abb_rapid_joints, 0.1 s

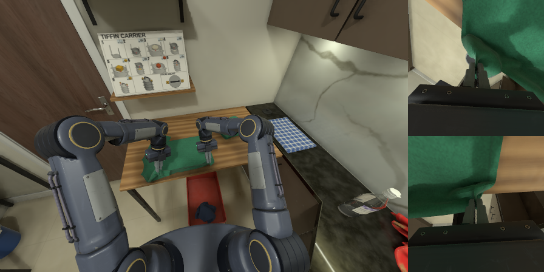R joints -5 65 14 65 -26 86 21, 496 -90 56, -45 -7 -89, 15 -99 0, 3. L joints -7 44 4 89 -27 77 63, 440 176 109, -35 17 -92, 51 -79 -34, 5. Torso joints 548. Base. Head -7 46. Camera 54 -9 723, 69 -8 -72, -12 -99 0
T_ROB_R: MoveAbsJ [-5.3,64.5,13.9,64.9,-26.4,86.4,21.3], vmax, fine, tool0;
T_ROB_R: g_MoveTo 3.2;
T_ROB_L: MoveAbsJ [-7.2,43.7,3.9,89.2,-27.0,76.9,62.6], vmax, fine, tool0;
T_ROB_L: g_MoveTo 4.6;
Set_torso [548.2];
Set_base [0.0,0.0,0.0];
Set_head [-6.9,45.7];

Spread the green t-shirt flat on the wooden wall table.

T_ROB_R: MoveAbsJ [-5.5,67.1,13.8,60.1,-25.7,90.7,20.0], vmax, fine, tool0;
T_ROB_R: g_MoveTo 0.0;
T_ROB_L: MoveAbsJ [-6.0,47.6,3.9,82.2,-25.7,82.3,59.2], vmax, fine, tool0;
T_ROB_L: g_MoveTo 6.8;
Set_base [0.0,-0.1,0.0];
